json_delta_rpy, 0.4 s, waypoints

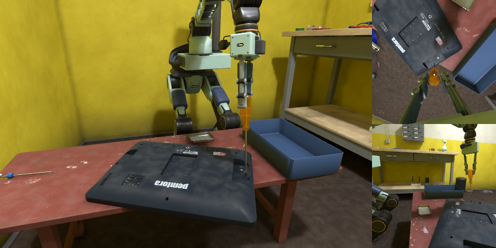R 750 -89 267, 16 -2 -99, -68 72 -12, 32. Camera 1342 -416 443, -91 22 -36, 24 97 -1

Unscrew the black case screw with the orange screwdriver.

{"arm": {"position": {"x": -5.6, "y": 8.7, "z": -0.5}, "rotation": {"roll": 7.8, "pitch": 3.1, "yaw": -54.1}, "grip": 0.00}}
